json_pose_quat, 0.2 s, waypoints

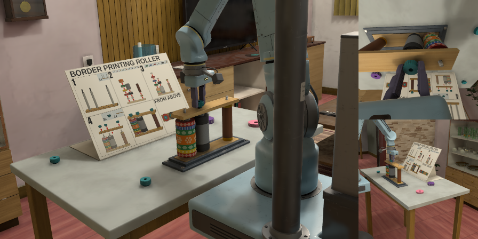R 398 -41 176, 0 0 -100, -19 98 0, 27. Base. Camera -436 779 489, 71 -64 -30, -68 -73 -5
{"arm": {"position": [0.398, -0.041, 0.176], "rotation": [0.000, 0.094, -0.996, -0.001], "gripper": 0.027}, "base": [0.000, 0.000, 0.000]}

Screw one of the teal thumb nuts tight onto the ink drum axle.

{"arm": {"position": [0.404, -0.042, 0.176], "rotation": [0.000, -0.125, -0.992, -0.001], "gripper": 0.018}}
